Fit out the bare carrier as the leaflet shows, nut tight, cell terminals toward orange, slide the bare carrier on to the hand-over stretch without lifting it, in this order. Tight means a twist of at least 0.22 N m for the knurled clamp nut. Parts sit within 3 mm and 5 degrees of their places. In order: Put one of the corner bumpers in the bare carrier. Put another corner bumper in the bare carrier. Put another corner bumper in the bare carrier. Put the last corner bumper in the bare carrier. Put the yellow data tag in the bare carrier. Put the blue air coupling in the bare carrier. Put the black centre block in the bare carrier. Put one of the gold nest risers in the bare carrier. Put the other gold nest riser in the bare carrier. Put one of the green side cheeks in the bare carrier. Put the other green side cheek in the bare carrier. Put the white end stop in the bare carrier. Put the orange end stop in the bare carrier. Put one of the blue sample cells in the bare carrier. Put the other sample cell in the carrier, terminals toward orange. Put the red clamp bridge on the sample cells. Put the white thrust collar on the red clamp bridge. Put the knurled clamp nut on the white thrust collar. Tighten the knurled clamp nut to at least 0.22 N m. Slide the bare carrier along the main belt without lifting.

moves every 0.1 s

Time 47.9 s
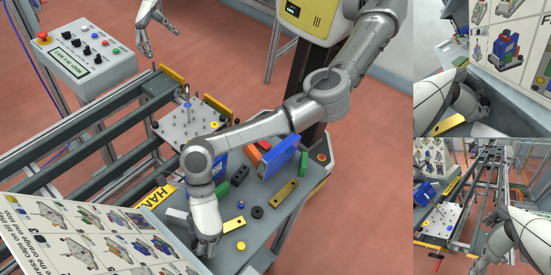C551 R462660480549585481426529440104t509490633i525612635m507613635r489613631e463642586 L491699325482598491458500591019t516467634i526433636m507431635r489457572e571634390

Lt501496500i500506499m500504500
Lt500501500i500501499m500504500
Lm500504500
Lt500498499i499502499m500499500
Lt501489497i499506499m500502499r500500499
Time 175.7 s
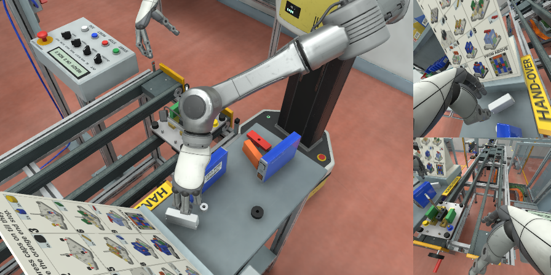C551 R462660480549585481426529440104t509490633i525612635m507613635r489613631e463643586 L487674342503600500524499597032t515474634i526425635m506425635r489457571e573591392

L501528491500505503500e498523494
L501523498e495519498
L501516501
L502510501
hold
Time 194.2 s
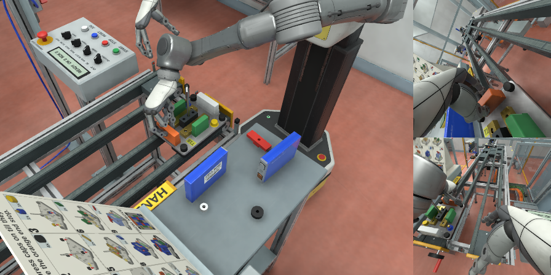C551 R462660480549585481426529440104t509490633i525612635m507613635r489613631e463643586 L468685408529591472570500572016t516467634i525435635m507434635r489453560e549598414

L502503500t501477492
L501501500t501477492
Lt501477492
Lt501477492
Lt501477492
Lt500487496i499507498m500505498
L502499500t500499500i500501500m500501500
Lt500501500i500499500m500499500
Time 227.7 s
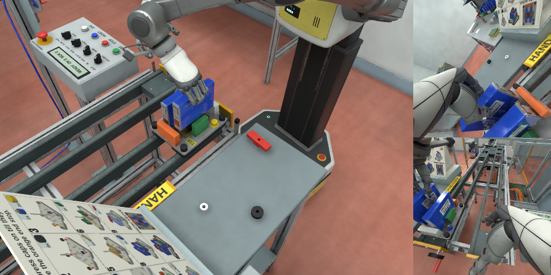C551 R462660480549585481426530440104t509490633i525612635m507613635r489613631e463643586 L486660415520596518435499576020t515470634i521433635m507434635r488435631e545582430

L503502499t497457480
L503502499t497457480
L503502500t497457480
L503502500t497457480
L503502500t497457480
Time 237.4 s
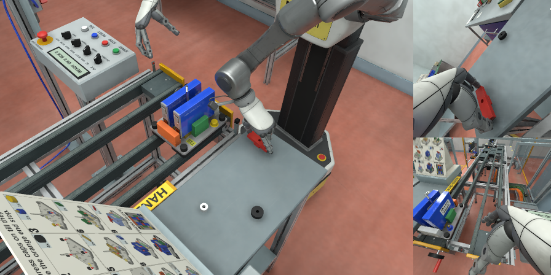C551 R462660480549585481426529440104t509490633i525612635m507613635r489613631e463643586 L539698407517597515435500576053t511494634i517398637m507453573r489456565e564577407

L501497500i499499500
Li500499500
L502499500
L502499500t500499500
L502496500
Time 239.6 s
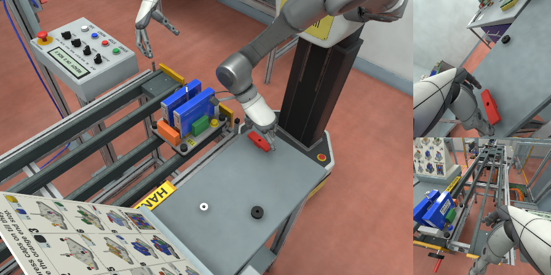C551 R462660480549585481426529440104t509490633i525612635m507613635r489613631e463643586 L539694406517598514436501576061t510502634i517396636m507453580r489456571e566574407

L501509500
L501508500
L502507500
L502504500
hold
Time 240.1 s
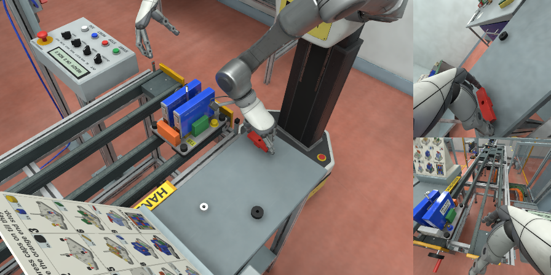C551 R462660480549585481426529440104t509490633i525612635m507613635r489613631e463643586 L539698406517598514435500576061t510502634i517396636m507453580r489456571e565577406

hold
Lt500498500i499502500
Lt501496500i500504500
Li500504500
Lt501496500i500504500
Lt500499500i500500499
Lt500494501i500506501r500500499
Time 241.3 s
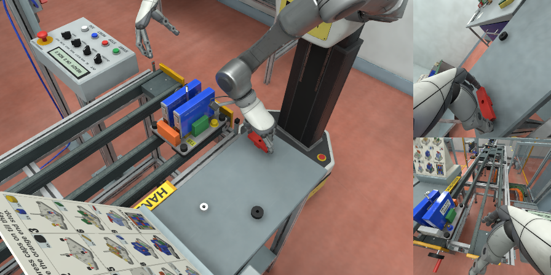C551 R462660480549585481426529440104t509490633i525612635m507613635r489613631e463643586 L539698406517598514435500576053t511496634i517402636m507453576r489456567e565577406

Lt500480500m500500497r500500497
Lt500480500m500500497r500499497
L501497500t500480500m500500497r500499497
L499490500t500480500m500500497r500499497e500494503
L496481501t500480500m500500497e502488505
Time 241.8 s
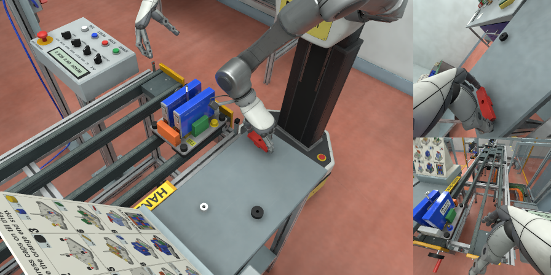C551 R462660480549585481426530440104t509490633i525612635m507613635r489613631e463643586 L539696406517598514436500576053t511496634i516402636m507453571r489455562e565576407

L491473503t500480500m500499497r500499498e503486506
L486468505500499501500t500480500e503485508
L482463506t500480500r500498499
L479459506501499500500t500480500
L478457507501498499500t500480500
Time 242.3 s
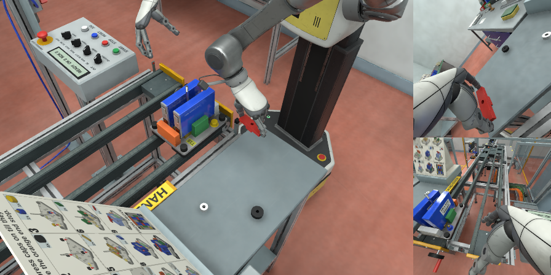C551 R462660480549585481426529440104t509490633i525612635m507613635r489613631e463643586 L530678408516598514435500576053t511496634i516402636m507452568r489453560e567566411

L478458507t500480500
L478458507500499500500t500480499
L477458506500499500500t500480499
L476460507500499500500t500480500
L473463508500498500500t500480500
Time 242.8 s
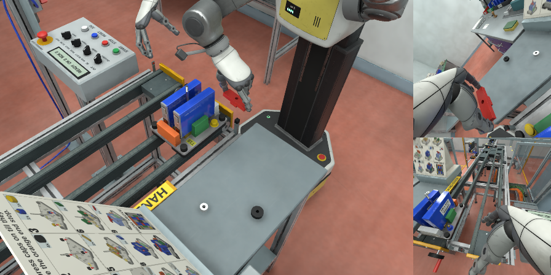C551 R462660480549585481426529440104t509490633i525612635m507613635r489613631e463643586 L517656412516598515433500574053t511496634i516402636m507452568r489453560e567559418

L468468509500498500500t500480500
L462476511500498500500t500480500e473512523
L458486512500498500500t500480500e467521525
L457494512500498500500t500480500e464529524
L460499511500498500500t499480500i501520500e465534523
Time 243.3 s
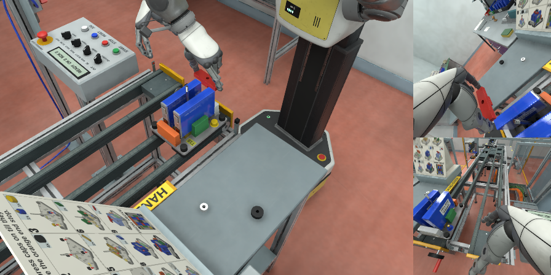C551 R462660480549585481426529440104t509490633i525612635m507613635r489613631e463642586 L496645419516597516430500571053t511496634i516402636m507452568r489453560e554566430

L466502510500498501500t499480499e469535522
L476506507t499480499
L485508504499499501500t499480499
L494508502t499480500
L500508501t499480500
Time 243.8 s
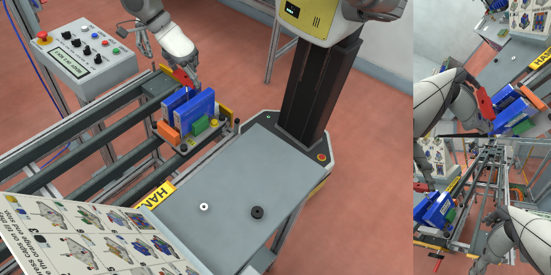C551 R462660480549585481426529440104t509490633i525612635m507613635r489613631e463643586 L483648422516597516428500569053t511496634i517402636m507452568r489453560e544578438

Lt499480500
Lt499480500
Lt499480500
Lt499480500
L502500500t499480499
L503501500499499500500t499480499
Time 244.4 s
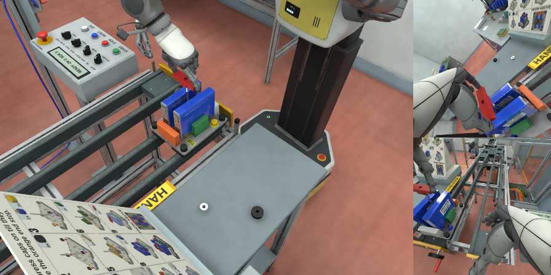C551 R462660480549585481426529440104t509490633i525612635m507613635r489613631e463643586 L483649422515598516428500569053t511496634i517402636m507452568r489453560e544579438

L503502501t499480499
L503504501t499480500
L502505501t499480500
L502505500t499480500
L502505500t499480500
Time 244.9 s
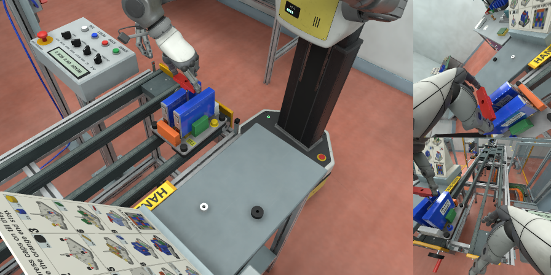C551 R462660480549585481426529440104t509490633i525612635m507613635r489613631e463643586 L483652423515598515427501569053t511496634i517402636m507452568r489453560e543580438

L502505499t499480500
L502504500t499480500
L502504500t499480499
L502505500t499480499
L503505500t499480499
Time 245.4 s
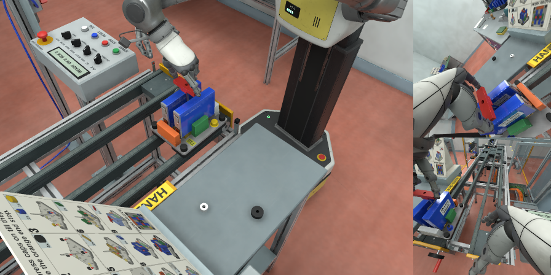C551 R462660480549585481426529440104t509490633i525612635m507613635r489613631e463643586 L483655423515598515427501569053t511496634i517402636m507452568r489453560e543581437

L503505500t499480500
L502504500t499480500
L502505500t499480500
L502505500t499480500
L502505500t499480500
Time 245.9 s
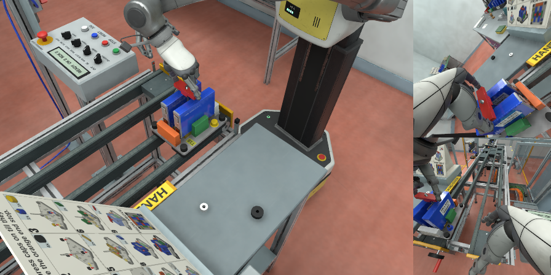C551 R462660480549585481426529440104t509490633i525612635m507613635r489613631e463643586 L483658423515598515427501569053t511496634i517402636m507452568r489453560e542583437

L502505500t499480499
L502505500t499480499
L502504500t499480499
L502504500t499480500
L503505500t499480500
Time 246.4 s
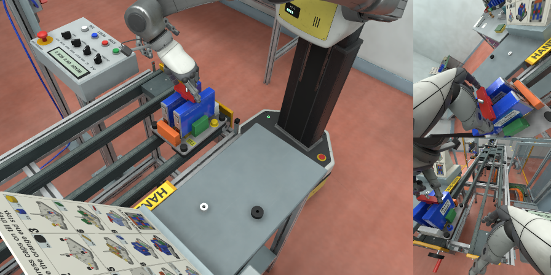C551 R462660480549585481426529440104t509490633i525612635m507613635r489613631e463643586 L483661423516598515427501569053t511496634i517402636m507452568r489453560e542584436

L503505500t499480500
L502504500t499480500
L501504500t499480500e495507505
Lt499480499
Lt499480499
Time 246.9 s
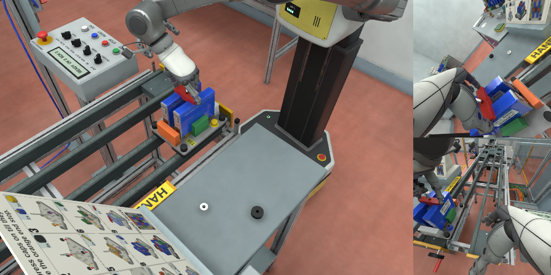C551 R462660480549585481426529440104t509490633i525612635m507613635r489613631e463642586 L483663423515598515427501569053t511496634i516402636m507452568r489453560e541585437

Lt499480499
L502501500t499480500
Lt499486500i501514500
L501499500t500496500i501504500
L501498500t500501500i500499500
hold
Lt500501500i500500501
Li500500501
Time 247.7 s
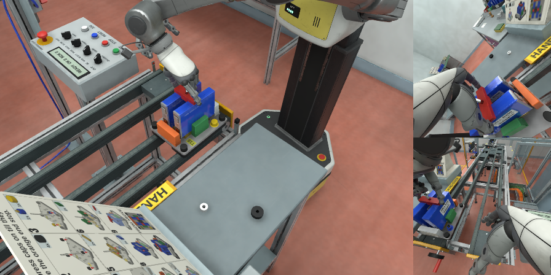C551 R462660480549585481426530440104t509490633i525612635m507613635r489613631e463643586 L483663423515598515427501569056t511498634i516400636m507452568r489453560e541585437

L502497500t499503500i500497500
L502491500i500497500
L502485497500501501500m500500501r500501501
L504480489500504502500t500502500m500501506r500502505
L507477479499508502500m500502508r500503507
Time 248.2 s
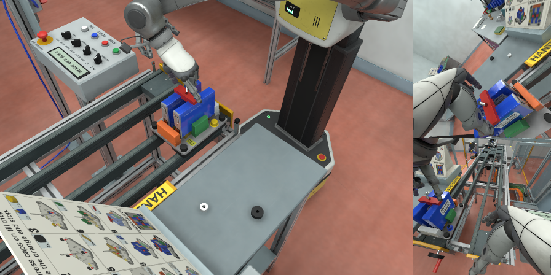C551 R462660480549585481426529440104t509490633i525612635m507613635r489613631e463643586 L483658421515598515429500571061t510502634i516396636m507452570r489454562e543581436

L508475470498511502500i500499499m500501508r500503507
L509477464498513502500m500500506r500501506
L510484461498514503500e517485482
L510492460498515503500m500500502e518488481
L509501463498514503500m500500501r500500501e516494480
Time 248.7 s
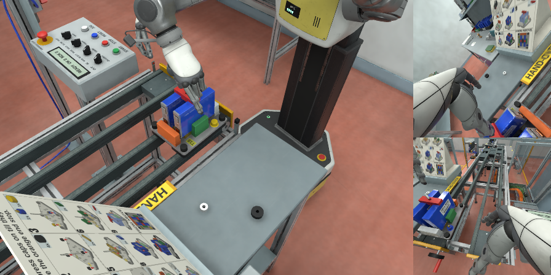C551 R462660480549585481426529440104t509490633i525612635m507613635r489613631e463643586 L487648401513599508448500586062t510503634i516395635m507453579r489456571e553571426

L509508467498512503500m500500501
L507509473498510503500
L506508480499507502500
L505505487499505502500
L503503491499503502500
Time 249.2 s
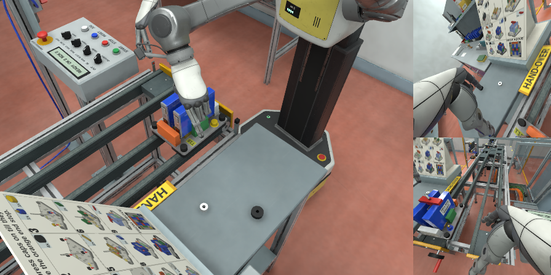C551 R462660480549585481426530440104t509490633i525612635m507613635r489613631e463643586 L489652388511599504463500593062t510503634i516395635m507453580r489456571e559570417

hold
L502500499
L502499500500500500500
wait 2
Lt500501500i501499500m500500506
Lt499503500i504496500m499497524
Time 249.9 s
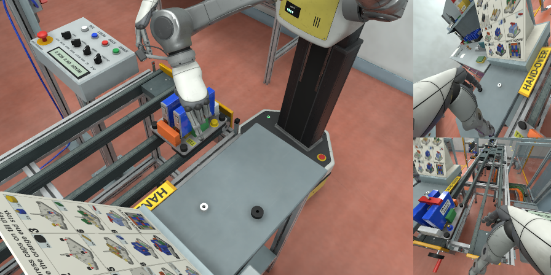C551 R462660480549585481426529440104t509490633i525612635m507613635r489613631e463643586 L489653387510599504465500593062t510503634i517395635m507453581r489456571e560570416

Lt499506500i507494500m499473546
Lt499506499i507494500m500448546
Li505497500m501439529
Li503499500m501462509
Lm501481501
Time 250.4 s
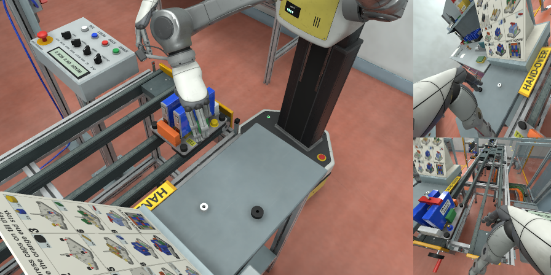C551 R462660480549585481426529440104t509490633i525612635m507613635r489613631e463643586 L489653387510599504465500593103t509510633i525388635m506394636r489456571e560570416

hold
L502500499t501495501i500502501m500503500
L503505495500502501500t501492501i500505501m500509500
L504510489500504501500t502489501i500508501m500511500
L506517483500506501500t502489500i500509500m500510500
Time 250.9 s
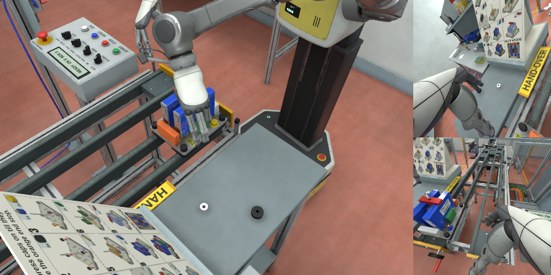C551 R462660480549585481426529440104t509490633i525612635m507613635r489613631e463643586 L490655384510599503467500594090t510502634i526394636m507397636r489456571e561571415

L507522478499508502500t502489500i500509499m500510500
L507528473499510503500t502490500i500509499m500511500e507513483
L508530470499511503500t502490500i500509500m500511500e511520475
L508532469499512503500t502489500i500510500m500511500e515526470
L508532468500512504500t502490500i500510500m500511500e515526472
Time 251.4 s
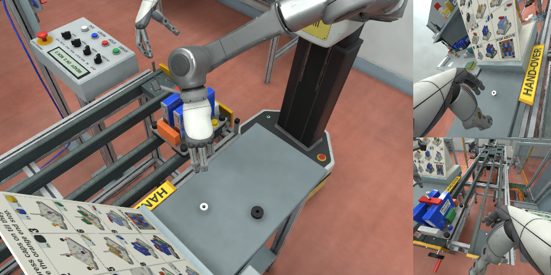C551 R462660480549585481426529440104t509490633i525612635m507613635r489613631e463643586 L492670370507600501485500599058t513486634i526409636m507413636r489456571e567579403

L508532468500511504500t502491500i500511500m500511500e517529472
L508532469500511504500t501492500i500511500m500506500e518532472
L508530471500511504500t500501500i500501500m500501500
L507527475499509504500t500495499i500502499m500504498r500500499
L506521481499507503500t500501500i500502500m500502500r500500501
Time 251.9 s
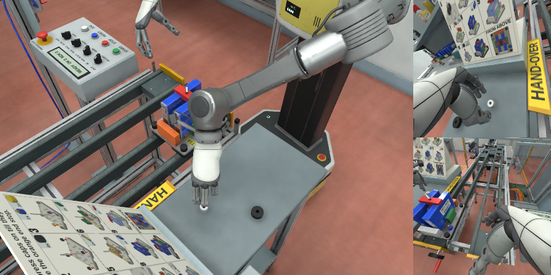C551 R462660480549585481426529440104t509490633i525612635m507613635r489613631e463642586 L495687354502600500505500600040t514477634i526419635m507423635r489456571e575592391

L504517487500505502500t500497500i500505500
L503512494t500498501r500500501
L502509499t500495499m500502499r500500499
L501504500t501488498i499505499m500506498r500500497e499511498
Lt500499500i500501500m500501500r500500499e499508499
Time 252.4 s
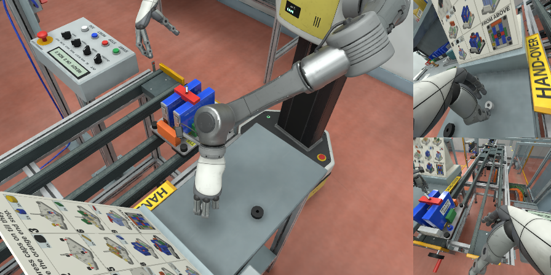C551 R462660480549585481426529440104t509490633i525612635m507613635r489613631e463643586 L496693351500600500509500600028t515471633i525425635m507427635r489456571e576597388

Lt499503501m500498501r500500501
Lm500496501
L502501500
L502506500
L501511500
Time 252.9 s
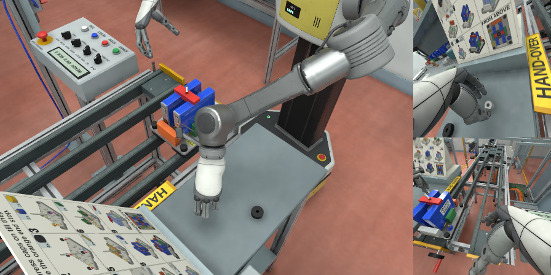C551 R462660480549585481426529440104t509490633i525612635m507613635r489613631e463643586 L496695350500600500509500600032t515473634i526425635m507425635r489456571e577599388

L501509500
L501506500
L502505501
L502505501
hold
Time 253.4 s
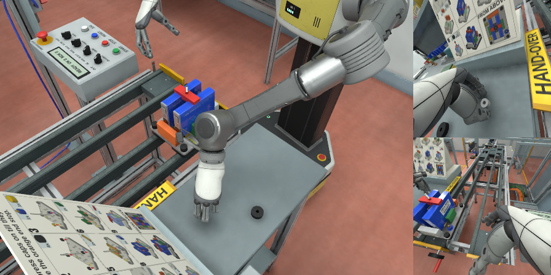C551 R462660480549585481426529440104t509490633i525612635m507613635r489613631e463643586 L496699351500600500509500600032t515473634i526425635m507425635r489456571e576602388

hold
L501499500t500499500
Lt501495500i500503500m500504500
Lt501494500i500505500m500505500
Lm500505500
Lt501496500i500505500m500505500
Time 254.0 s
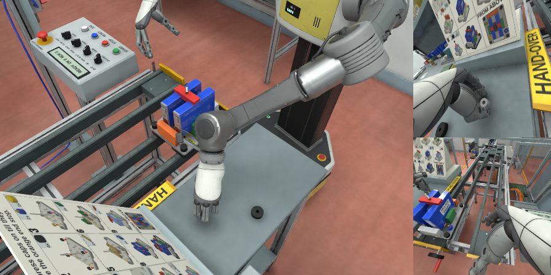C551 R462660480549585481426529440104t509490633i525612635m507613635r489613631e463643586 L496699350500600500509500600023t515468634i526429635m507429635r489456571e576602388

Lt501496500i500505500m500505500
Li500505500m500505500
Lt501496500i500505500m500505500
Lt500501500i500503500m500500499
Lt501494498i499502499m500502498r500500499
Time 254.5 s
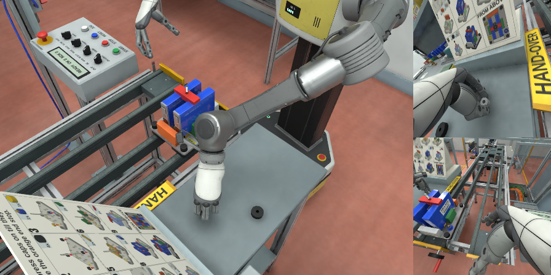C551 R462660480549585481426529440104t509490633i525612635m507613635r489613631e463643586 L496699350500600500509500600015t516466635i526435636m507434636r489456571e576602388

Lt501487496i499504498m500505497r500500497
Lt501485495i499505498m500506498
Lt501490497i499505498m500505499r500500497
Lt501490497r500500497
L501495501t500490497i499506498r500500497
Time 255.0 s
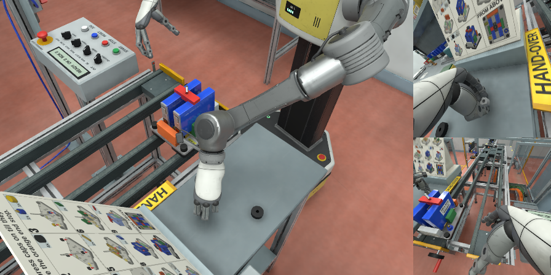C551 R462660480549585481426529440104t509490633i525612635m507613635r489613631e463643586 L496699350500600500509500600013t516464634i526434635m507434635r489456567e576602388

L501487503t500490497r500500497
L500479508500502501500t500490497m499506497r500499497
L499472515500505500500t501489497r500499497e503480503
L498466522500507500500t501489497r500499497e503475505
L497462526500508500500t501488496i499507498r500499497e505474505
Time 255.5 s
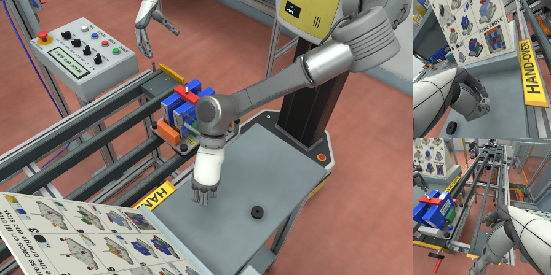C551 R462660480549585481426529440104t509490633i525612635m507613635r489613631e463643586 L495687357499600500515500599012t516463634i526434635m506436634r489455563e578592388

L496461528500509500500t501486496i498508498e506474506
L496460529500509500500t501486496r500499499e505474507
L497460529500509499500t500487496r500499499e506475508
L497459529501509499500t500487496e505475509
L496460529501509500500t500487496
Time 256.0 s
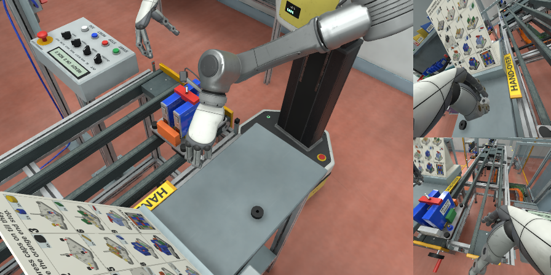C551 R462660480549585481426530440104t509490633i525612635m507613635r489613631e463643586 L492666372500600499532501595012t516463634i526434636m506435634r489454560e583577392

L496460530501509500500t500487496i499509497
L496463533500510499500t500487496
L495467536500512499500t500487496
L494475540501513500500t500487496e499484511
L494483544501514500500t500487495e496487511
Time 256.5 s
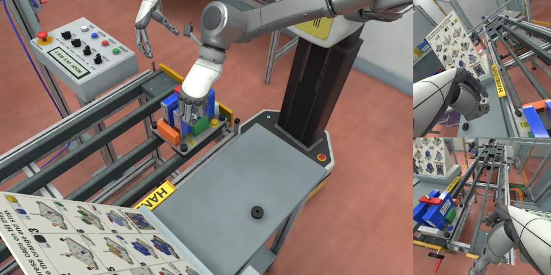C551 R462660480549585481426530440104t509490633i525612635m507613635r489613631e463643586 L489648391500600499550501586012t516463634i526434635m506435634r489454560e586566397

L493491547500514500500t500487495e492492510
L493497548500515500500t500487496e490497509
L493500546501514500500t500487496e489499508
L494500542501513500500t500487496e489500507
L496502534501511500500t500487496m501505499e489501506
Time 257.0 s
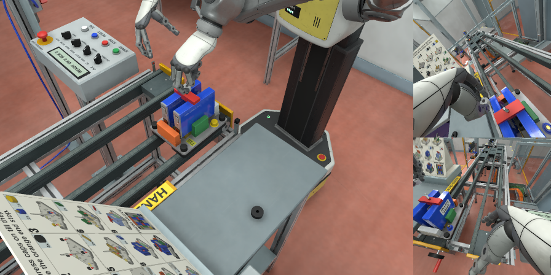C551 R462660480549585481426530440104t509490633i525612635m507613635r489613631e463643586 L485647416500600499571501570012t516463634i526434635m506436634r489454560e582562402

L498504526501508500500t499487496
L499506515500505500500t499487496
L500509506t499487496m500505498
L501507501t499487496
L502503499501500501500t499487496
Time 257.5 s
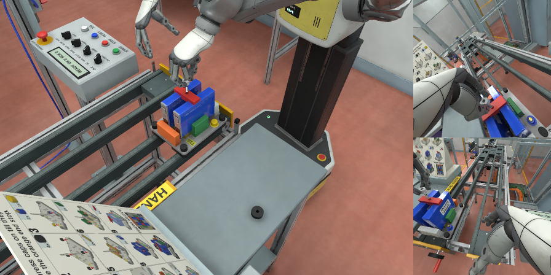C551 R462660480549585481426530440104t509490633i525612635m507613635r489613631e463643586 L484650423500600499577501564012t516463634i526435635m507435635r489454560e579564403

Lt499487496
L502499500t499487496
Lt499487496
L502500500t499487496
L504501499t499487496
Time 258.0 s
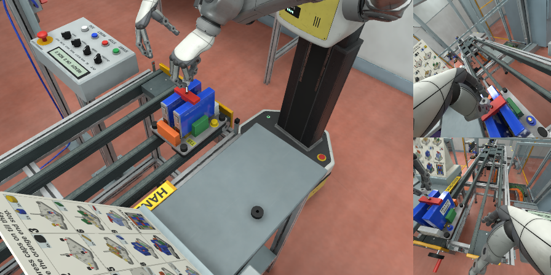C551 R462660480549585481426529440104t509490633i525612635m507613635r489613631e463643586 L484651423499600500577501564012t516463634i526435635m507435635r489454560e579564403

L504503499t499487496
L503504499t499487496
L502505500t499487496
L502505500t499487496
L502505500t499487496
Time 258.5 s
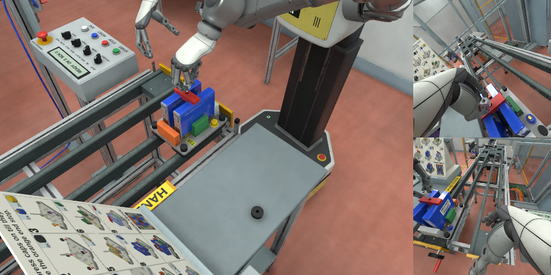C551 R462660480549585481426529440104t509490633i525612635m507613635r489613631e463643586 L485653423499600500577501564012t516463634i526435635m507435635r489454560e579566402

L501505500t499487496
L501505500t499487496
L502504500t499487496
L502504500t499487496
L502505500t499487496
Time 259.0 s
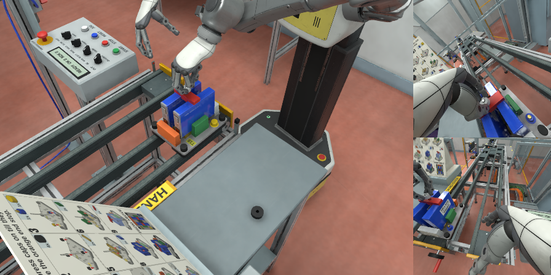C551 R462660480549585481426529440104t509490633i525612635m507613635r489613631e463643586 L485656423499600500577501564012t516463634i526435635m507435635r489454560e578568401

L502505500t499487496
L501505500t499487496
L502505500t500487496e495503502
L502506500t500487496
L502504500t500487496
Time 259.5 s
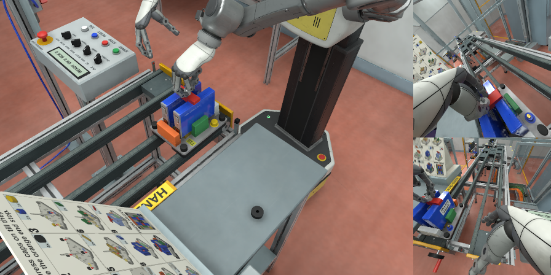C551 R462660480549585481426530440104t509490633i525612635m507613635r489613631e463643586 L485659423499600500577501564012t516464634i526435635m507436635r489454560e577569401

L502502500t500487496
Lt500487496
Lt500487496
Lt500487496
Lt500491498i498506498m500503499
L502499501t500498500i500501500m500501500
L502498501t500501500i500499500m500499500
hold
